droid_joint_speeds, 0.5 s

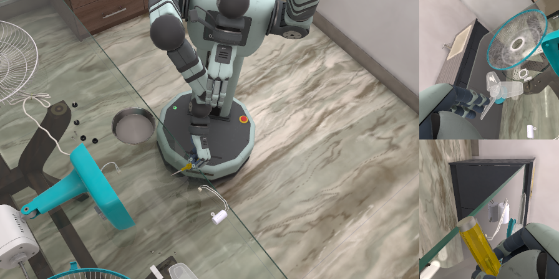R joints 118 -8 38 111 45 42 -35, 520 -41 37, 47 -43 -77, 69 72 2, 0, tips 13 33 102, 14 43 102, 5 37 56, -9 34 50. L joints 157 -3 63 73 72 -37 -15, 485 -17 423, 0 0 -100, -100 0 0, 81, tips 13 10 103, 18 -89 104, 3 -89 105, -11 -90 102. Torso joints 636. Camera 1059 -27 1133, -51 3 -86, -13 99 11

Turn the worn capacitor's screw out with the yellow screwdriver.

[0.11, 0.03, 0.05, 0.06, 0.02, -0.07, 0.01, 1.00, -0.001, -0.002, 0.003, -0.001, 0.002, 0.003, 0.000, 0.002, -0.005, 0.000, 0.002, -0.005, 0.00, 0.00, 0.00, 0.00, 0.00, 0.00, 0.00, 0.00, 0.000, 0.000, 0.000, 0.000, 0.000, 0.000, 0.000, 0.000, 0.000, 0.000, 0.000, 0.000, 0.000]
